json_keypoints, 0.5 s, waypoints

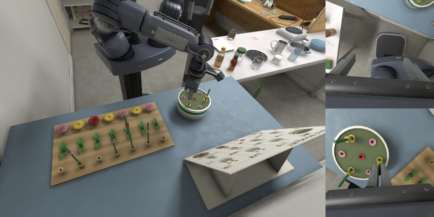R 553 -43 138, 1 0 -100, 50 -87 1, 5. L 296 193 351, 0 0 -100, 0 -100 0, 110. Camera 863 -456 632, -49 41 -76, 59 81 6
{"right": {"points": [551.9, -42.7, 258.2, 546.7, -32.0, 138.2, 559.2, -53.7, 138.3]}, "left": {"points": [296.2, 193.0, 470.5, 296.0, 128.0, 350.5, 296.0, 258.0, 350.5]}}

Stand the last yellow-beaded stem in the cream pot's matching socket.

{"right": {"points": [552.0, -43.0, 255.3, 541.5, -23.2, 135.2, 564.5, -63.1, 135.4]}, "left": {"points": [296.6, 192.9, 470.5, 296.4, 128.0, 350.5, 296.4, 258.0, 350.6]}}
